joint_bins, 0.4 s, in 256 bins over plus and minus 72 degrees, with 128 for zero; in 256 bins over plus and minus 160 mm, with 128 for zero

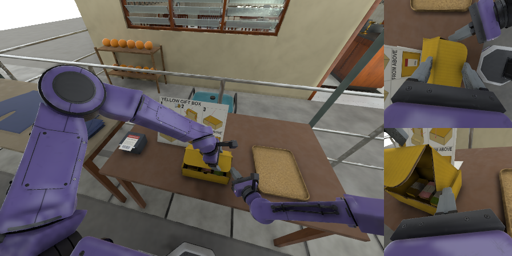R joints 90 44 40 119 -53 65 111, 499 -105 96, 84 43 -33, 46 -89 0, 0. L joints 127 13 45 108 100 31 -21, 484 -22 192, 25 -35 -90, -96 1 -27, 73. Torso joints 788. Base. Camera 126 18 727, 69 15 -70, 22 -98 0

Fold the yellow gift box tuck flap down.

128 128 128 128 128 128 128 1 122 125 126 122 125 125 128 196 128 128 128 128
